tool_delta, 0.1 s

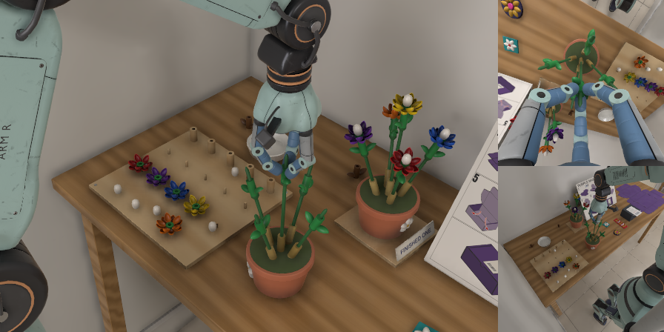R 64 619 746, 2 100 1, -62 0 78, 8, tips 0 -12 146, 10 6 146, -11 6 146. Base. Camera 1658, 1 64 77, 100 -2 0

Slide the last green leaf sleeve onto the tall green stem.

R500500500500500500492t500506497i493496496m508495496 B500500500
